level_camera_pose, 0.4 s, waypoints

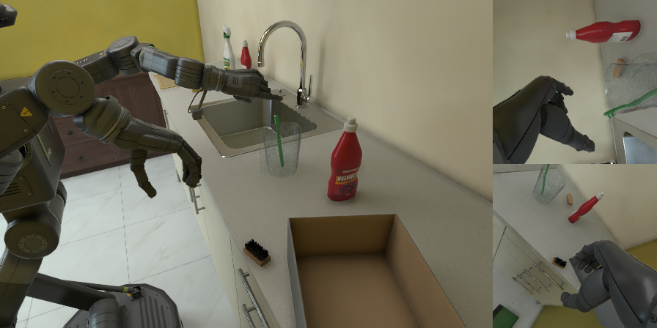R -156 309 443, 7 99 -9, 85 -2 53, 51, tips 15 14 124, 21 80 125, 4 80 125, -12 80 122, -27 82 109. L 29 308 845, 54 56 63, -83 19 53, 63, tips 16 5 125, 15 -101 125, 7 -44 74, -10 -40 66, -22 -39 59. Camera 541, -3 53 85, 100 6 0
R461577361507599491585498553051t500500500i500500500m500500500r500500500l500500500 L507577461554556563417519553063t500500500i500500500m500500500r500500500l500500500

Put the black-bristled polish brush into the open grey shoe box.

R473599363512598486580499560051t499500500l500501500 L501571461553556563417519553070t499507498i501496499
